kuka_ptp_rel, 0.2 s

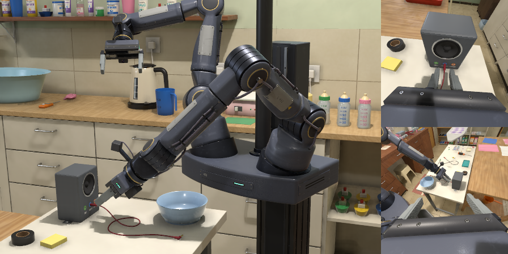R joints 37 -22 -11 108 37 86 79, 295 -331 1186, 57 58 -58, 71 -70 -1, 110. L joints -9 59 10 88 57 17 69, 569 -106 877, 29 -72 -64, -93 -38 1, 24. Torso joints 507. Camera 1403 1010 1404, -71 -67 -23, -68 73 -2

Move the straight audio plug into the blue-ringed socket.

L: PTP_REL {A1 0.68, A2 -5.51, A3 -0.95, A4 3.82, A5 -0.55, A6 2.28, A7 1.16}
L: GRIP(39.6)
